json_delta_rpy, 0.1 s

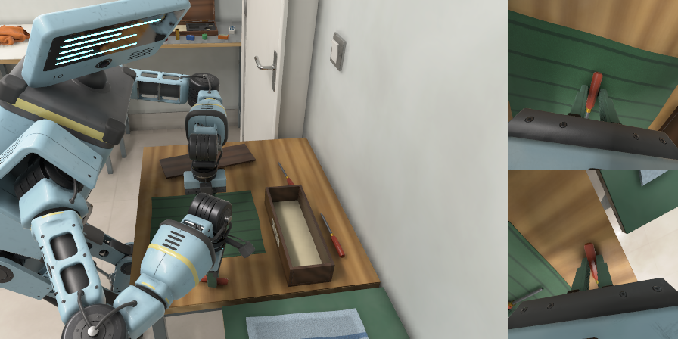R 391 -318 14, 0 0 -100, -28 -96 0, 14. L 388 -70 17, 0 0 -100, 100 1 0, 22. Base. Camera 367 -944 787, 14 80 -59, 99 -15 3

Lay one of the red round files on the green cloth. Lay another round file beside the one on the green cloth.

{"right": {"position": {"x": 0.4, "y": 3.0, "z": 9.5}, "rotation": {"roll": 0.0, "pitch": 0.0, "yaw": -1.2}, "grip": 0.00}, "left": {"position": {"x": 2.0, "y": 0.5, "z": 11.5}}}
